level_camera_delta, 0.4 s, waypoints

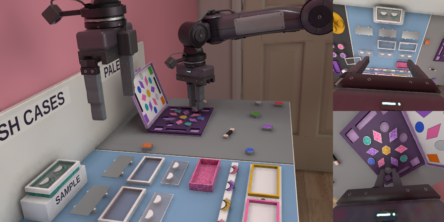R 65 356 1004, 1 100 0, -69 0 72, 20. L -99 183 566, 0 100 0, 29 0 96, 110. Base. Camera 391, -2 35 94, 100 7 0

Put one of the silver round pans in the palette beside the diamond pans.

R499505500500500500495 L500500500 B500500500
